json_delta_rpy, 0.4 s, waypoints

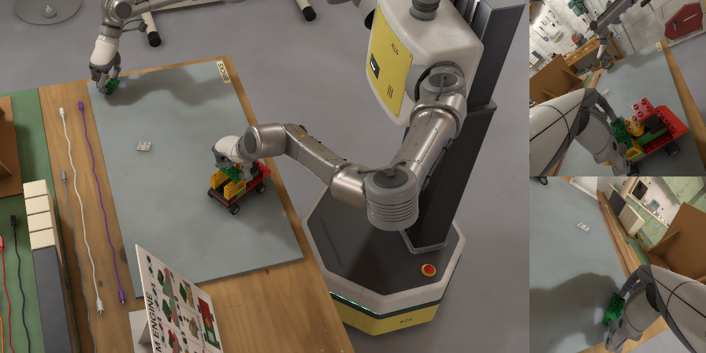R 810 -374 20, 0 0 -100, 62 79 0, 30, tips 14 18 123, 16 83 123, 6 47 80, -11 43 71. L 571 122 115, -1 -1 -100, -52 85 -1, 28, tips 15 -20 122, 17 -80 123, 7 -48 68, -11 -46 61. Base. Camera 900 1288 1518, -22 -61 -76, -96 29 4

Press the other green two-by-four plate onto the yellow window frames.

{"right": {"position": {"x": -0.1, "y": 0.0, "z": -1.0}, "rotation": {"roll": 0.0, "pitch": 0.1, "yaw": 0.0}, "grip": 0.26, "thumb": {"thumb_x": 0.6, "thumb_y": 2.5, "thumb_z": -0.2}, "index": {"index_x": 0.6, "index_y": -3.8, "index_z": 0.0}, "middle": {"middle_x": 0.0, "middle_y": 0.0, "middle_z": 0.1}, "ring": {"ring_x": -0.5, "ring_y": 0.0, "ring_z": -0.8}}, "left": {"position": {"x": 0.3, "y": 0.2, "z": -0.8}, "rotation": {"roll": -0.1, "pitch": -0.1, "yaw": 0.2}, "grip": 0.13, "thumb": {"thumb_x": 0.0, "thumb_y": -7.8, "thumb_z": -1.1}, "index": {"index_x": 1.0, "index_y": 8.2, "index_z": -2.1}, "middle": {"middle_x": 0.0, "middle_y": -0.1, "middle_z": 0.0}, "ring": {"ring_x": 0.0, "ring_y": 0.8, "ring_z": 0.7}}}
